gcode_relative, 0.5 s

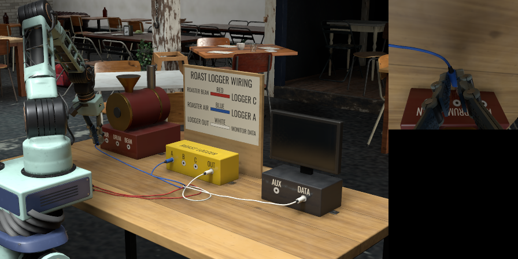R 493 390 97, 31 13 -94, -39 92 0, 12. Base. Camera -808 -1355 680, 70 67 -25, 69 -73 -1

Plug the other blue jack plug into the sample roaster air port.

G91 G1 X2.0 Y96.2 Z-23.6 A0.0 B0.0 C-19.0 S0.0
